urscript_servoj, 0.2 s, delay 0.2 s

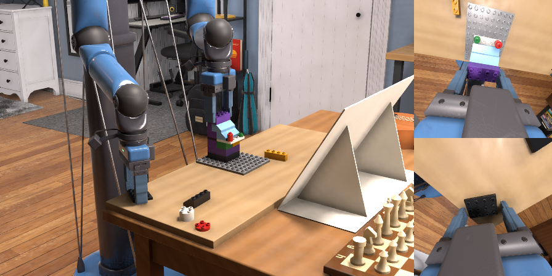R joints 25 -14 93 0 -80 -86, 302 -325 32, 0 0 -100, 87 -49 0, 76. L joints -43 -6 107 0 -101 43, 301 0 145, 0 0 -100, 0 -100 0, 63. Torso joints 793. Base. Camera 1198 -1174 561, -59 74 -31, 78 62 -1
servoj([0.4375, -0.2396, 1.6207, -0.0083, -1.3880, -1.4965]) # right
rq_move(50) # right
servoj([-0.7477, -0.1125, 1.8640, 0.0080, -1.7554, 0.7485]) # left
rq_move(85) # left
set_torso([0.793])
set_base([0.000, 0.000, 0.0000])

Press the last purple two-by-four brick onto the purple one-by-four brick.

servoj([0.4387, -0.2420, 1.6232, -0.0074, -1.3864, -1.4978]) # right
rq_move(159) # right
servoj([-0.7474, -0.1102, 1.8606, 0.0081, -1.7587, 0.7499]) # left
rq_move(58) # left
set_base([0.000, 0.000, -0.0002])
